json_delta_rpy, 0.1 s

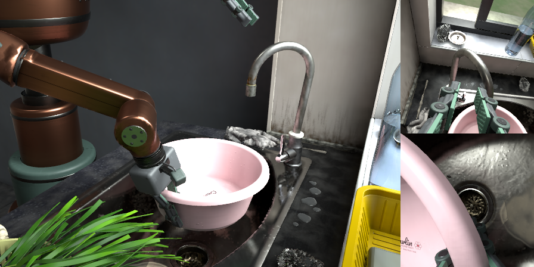R 314 -584 133, 31 9 -95, -71 -64 -30, 6. L 539 -412 558, 44 -60 -67, -80 -59 0, 26. Camera 156 -1244 646, 28 87 -40, 95 -30 1

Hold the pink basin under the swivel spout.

{"right": {"position": {"x": -0.4, "y": 0.5, "z": 0.5}, "rotation": {"roll": -0.3, "pitch": 0.4, "yaw": 0.0}, "grip": 0.00}}
